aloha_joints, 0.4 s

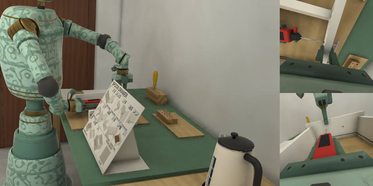R joints 47 31 -120 102 -47 -89 -32, 368 -47 77, 86 51 0, 51 -86 2, 42. L joints 79 9 -92 72 105 -98 35, 506 24 123, 3 3 -100, 86 51 4, 18. Torso joints 388. Base. Camera 717 -1686 644, -6 96 -28, 99 8 7
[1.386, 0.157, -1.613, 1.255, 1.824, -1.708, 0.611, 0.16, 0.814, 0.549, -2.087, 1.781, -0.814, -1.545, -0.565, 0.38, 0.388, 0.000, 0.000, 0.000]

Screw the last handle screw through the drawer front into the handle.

[1.381, 0.158, -1.617, 1.284, 1.824, -1.698, 0.626, 0.00, 0.833, 0.531, -2.070, 1.766, -0.792, -1.515, -0.561, 0.29, 0.388, 0.000, 0.000, 0.000]
